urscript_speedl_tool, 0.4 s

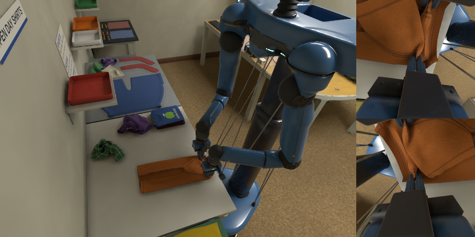R 162 1005 757, 3 99 -10, -96 0 -28, 6. L 194 1006 635, -4 99 10, 96 1 28, 6. Base. Camera 1023, 2 68 73, 100 -3 0

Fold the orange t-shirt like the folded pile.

speedl(in_tool([0.001, -0.007, -0.018, -0.05, -0.01, 0.00]), a=5) # right
rq_move(242) # right
speedl(in_tool([0.003, 0.006, -0.019, 0.05, 0.00, 0.01]), a=5) # left
rq_move(236) # left
set_base([0.000, 0.000, 0.000])
